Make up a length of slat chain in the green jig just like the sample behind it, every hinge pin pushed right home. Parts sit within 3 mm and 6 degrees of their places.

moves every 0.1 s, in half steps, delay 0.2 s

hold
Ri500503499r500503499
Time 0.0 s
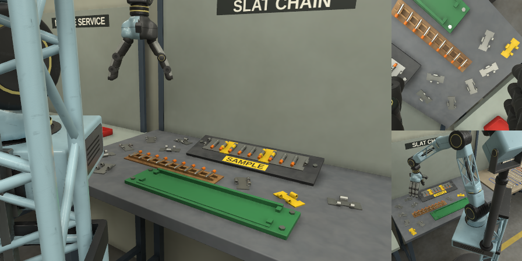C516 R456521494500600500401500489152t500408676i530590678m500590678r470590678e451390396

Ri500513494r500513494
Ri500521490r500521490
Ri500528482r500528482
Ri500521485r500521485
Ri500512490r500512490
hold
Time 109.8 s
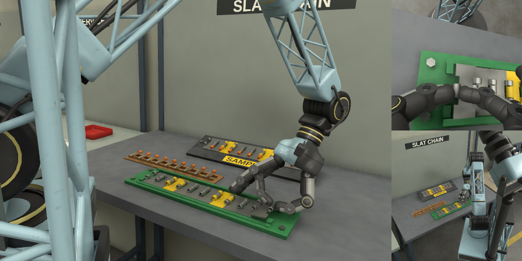C516 R549591407453584471418471550004t500485659i530594676m500512661r470595676e514449385

R500514500
R500514500
R500508500
hold
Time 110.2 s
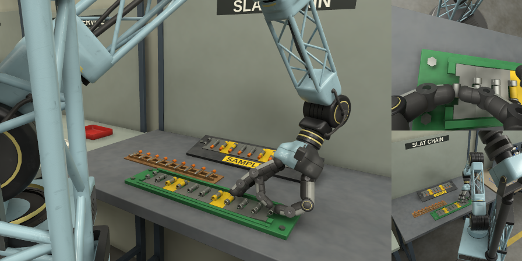C516 R550593407453583471418471550004t500485659i530594676m500512661r470595676e515450385

hold
R500500500500500500500
hold
hold
hold
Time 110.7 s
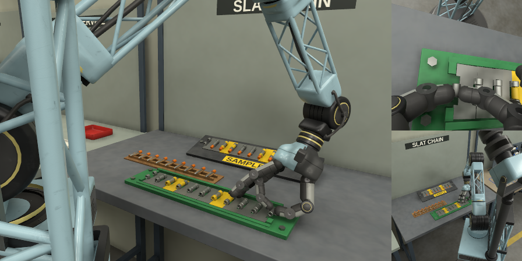C516 R550593406453584472418471549004t500485659i530594676m500512660r470595676e516450385

R500500500500500500500
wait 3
Rt500512492m500482489
Rt500504498m500494497
R500502503498502499500t500499500m500500501
Rm500501500
Rt500499500
R500502500t500498500m500502500
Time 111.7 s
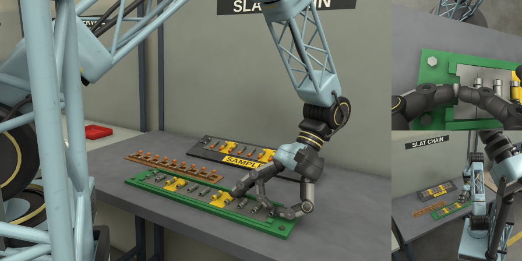C516 R550594407453584472418471550004t500484659i530594676m500512660r470595676e516450385

Rt500496500m500505500
Rt500494499i500511494m500508500r500511494
Ri500517491m500508500r500514492
Ri500517491m500503500r500518489
Ri500516489r500516490
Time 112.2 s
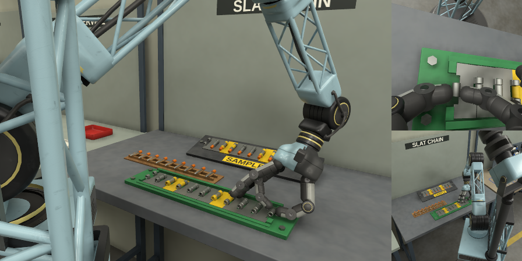C516 R550594407453584472418471550011t500482659i530596676m500516660r470596675e516450385

Ri500514489r500512492
R500496500i500511491m500499500r500509494
R497482500i500508494r500508494
R491466509t500500501i500504497r500506495
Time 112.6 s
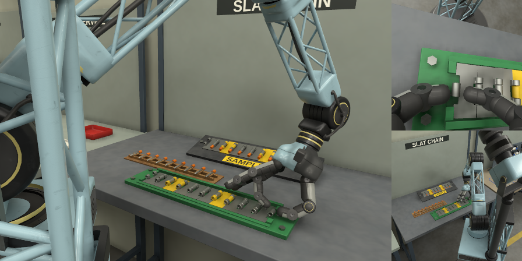C516 R550594407453584471418472550017t500479657i530616664m500519660r470616663e515450385

R473460527501504498500t500501500
R452464550501512498500
R436474570505530496500r500504497
R425486577506548495500i500501499
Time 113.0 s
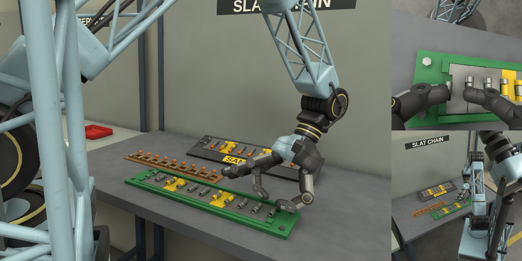C516 R547588409453584472419472551017t500478658i530625657m500519660r470623659e512447385

R429492572509560491500r500504496
R435496567508568489500r500501499
R437498561509572487500i500502498
R439500557506572487500
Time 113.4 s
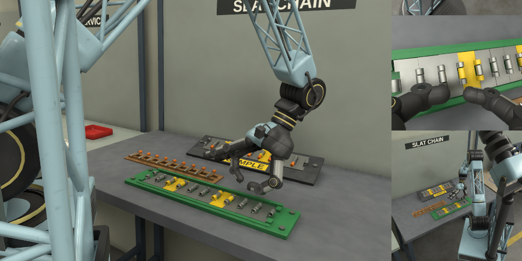C516 R533584425452587490437473572016t500479658i530623658m500519660r470625657e503439384

R439498557505572486500
R440498560503570485500
R438498559502570484500
R441500559500570486500
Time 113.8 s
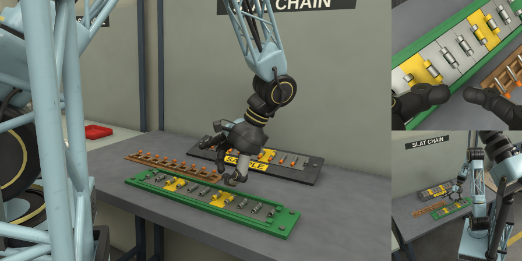C516 R520584438462591516478474594016t500479658i530623659m500519660r470625657e491430381

R446500552498562489500
R452498547495554489500
R459498544497548490500e449486513
R466498534496538492500e463492511
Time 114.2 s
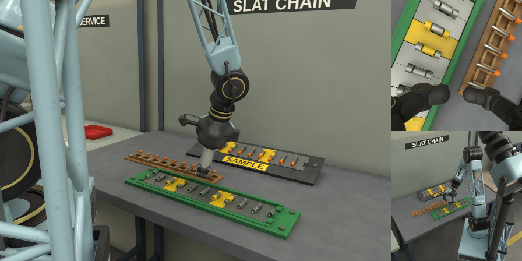C516 R508584450483594529523475594016t500479658i530623659m500519660r470625657e476423382

R474500526496530495500e468494514
R476500527496528495500e463496521
R473500527496528495500e459498527
R474500526496528495500e453498528
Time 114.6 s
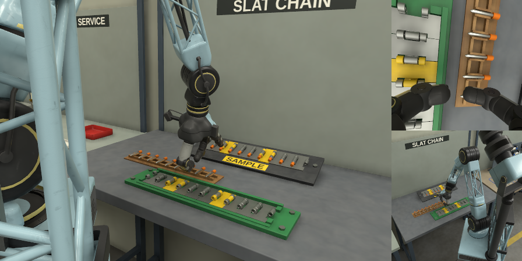C516 R501584457497596529549477584016t500479658i530623659m500519660r470625657e467421386

R475500524495526497500e452500530
R478500524495526497500e451504531
R478498524495526497500
R478500524497524498500
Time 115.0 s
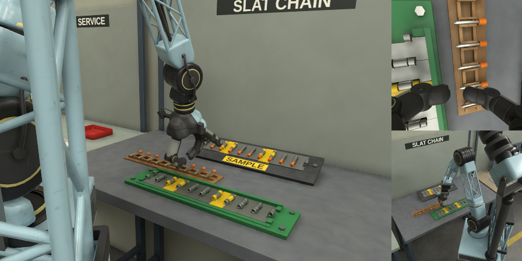C516 R496584463505597525564477573016t500479658i530623659m500519660r470625657e457421391

R478500524497524498500e451506531
R478500524495526497500e450508533
R473500527492530497500e446512535
R472500529492532497500e444516537
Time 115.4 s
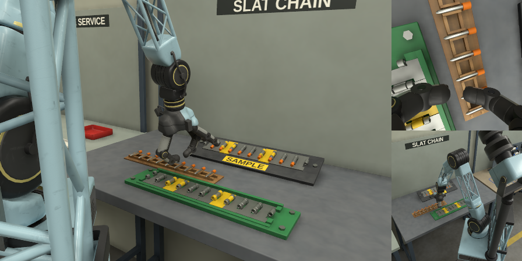C516 R491584468511597521577478560016t500479658i530623659m500519660r470625657e447422398

R474500530494532498500e447516533
R472500532494534498500e450518536
R465500539491540499500e449524540
R460500545490546497500e445530547
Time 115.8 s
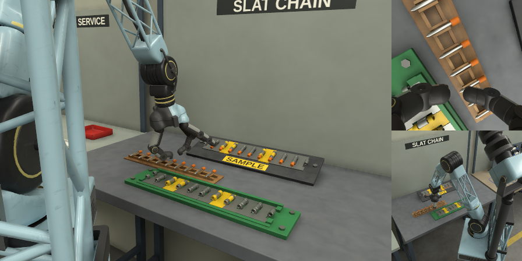C516 R486584473517598513588479543016t500479658i530623659m500519660r470625657e436425405

R454500551488554499500e439540555
R448500559487562501500e436550565
R442502567487568505500e443558570
R438502574488570506500e456564572
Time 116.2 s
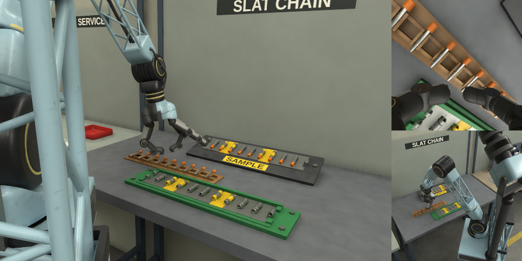C516 R478584482520598500597480512016t500479658i530623659m500519660r470625657e424431414

R435502577488564506500
R429504582491552506500
R431510576494536505500
R443514563497520505500
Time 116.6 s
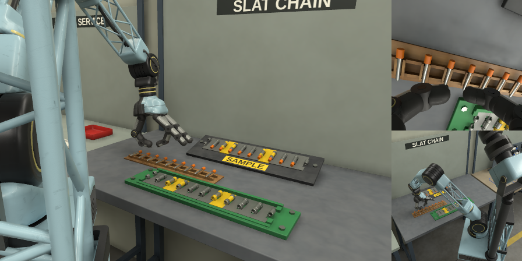C516 R464584497512598483592482466016t500479658i530623659m500519660r470625657e414444429

R461518544
R481522523
R493520507
hold
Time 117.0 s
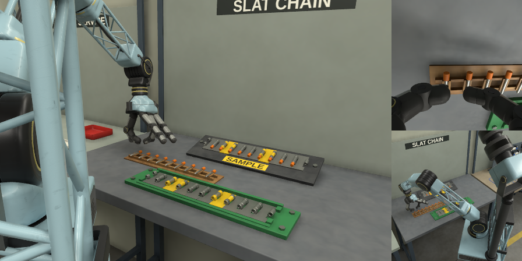C516 R452587510506597477585483450016t500479658i530623659m500519660r470625657e410454438

R500502500502500501500
hold
hold
R501514498i500502498m500499500
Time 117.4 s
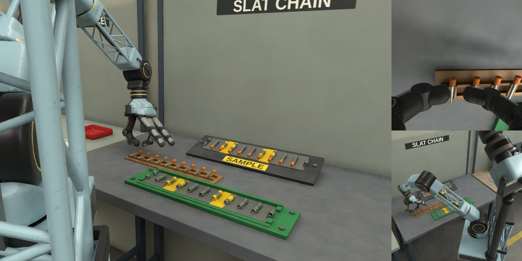C516 R451589511506597478585484450016t500479658i530623659m500519660r470625657e410456439

R500528497t500503499i500500499m500495498r500497503
R498534499t500501500i500502498m500499500r500499500
R500528500t500503499i500501499m500495498r500496503
R500516500t500500501i500505496m500502501r500501499
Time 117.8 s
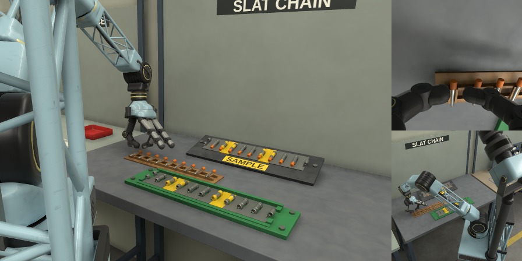C516 R451592511506597478585484450015t500479658i530622660m500518660r470625657e410457440

Rr500505496
Rr500505496
Rr500504496
Rt500502500m500499501
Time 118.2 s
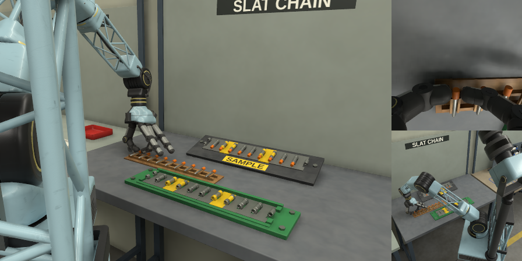C516 R451596511506597478585484450012t500481658i530623659m500516659r470621660e410459442

Rt500506499m500495500r500501499
hold
Rt500505500m500495500
Rt500499500m500499500
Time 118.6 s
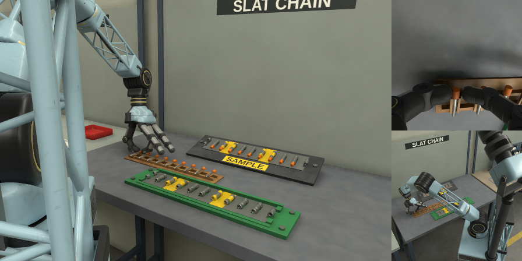C516 R451596511506597478585484450011t500482658i530625657m500516660r470624657e410459442

Rt500504497i500498502m500490494r500496503
Rt500509493i500494505m500482488r500493506
Rt500514491i500493506m500477484r500493506
Ri500492506m500479486r500492506
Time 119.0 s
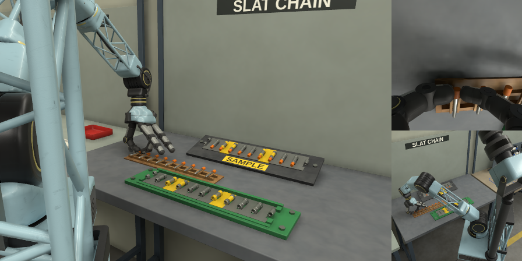C516 R451596511506597478585484450006t500485658i530625657m500513660r470624657e410459441

Rt500515491i500492506m500477486r500492506
Ri500492506r500492506
Ri500492505r500492505
Ri500492505r500492505
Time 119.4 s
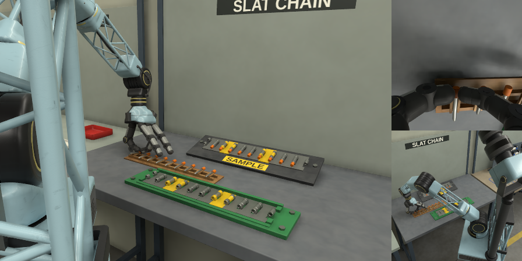C516 R451596511506597478585484450003t500485657i530616664m500512659r470615665e410459441

R500498500t500515490i500492505m500477485r500492505
R501482498i500492505r500492505
R502464494500498500500i500492505r500492504
R506452475501488498500
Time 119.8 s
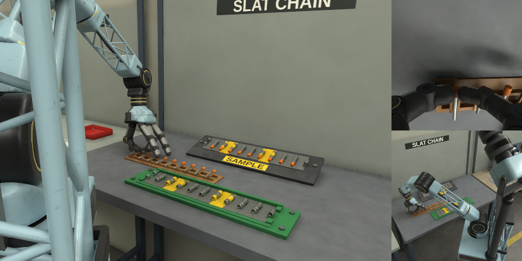C516 R451596511506597478585484450003t500486658i530606670m500511660r470606671e410459441

R508452454501474498500
R508462437504452498500r500496501
R510476431504432498500
R510488434504422498500
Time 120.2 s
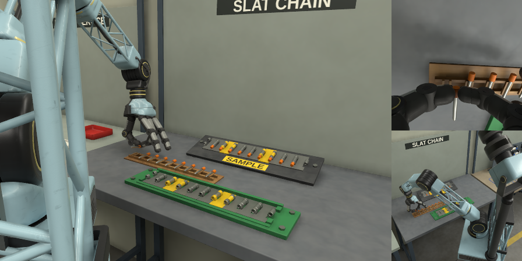C516 R452588506508598479589484458003t500486658i530599675m500511660r470598675e410451435

R511494439505420496500
R510498441506420499500
R509498440506420499500
R512500442504422501500
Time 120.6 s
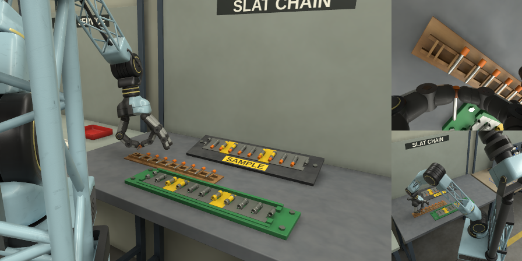C516 R455584493518598491598483510003t500486658i530599675m500511660r470594676e412437420

R512500442504422501500
R511500447505430503500
R509498453505438503500
R510498458503444502500
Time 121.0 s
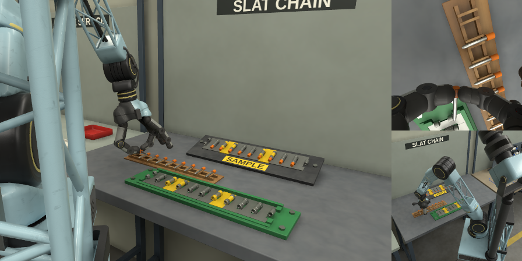C516 R457584480519598506576482562003t500486658i530599675m500511660r470594676e421426407

R509500463500448503500
R507500466500452503500e545486468
R509500467502454504500e536488470
R507500466501454506500e537490472
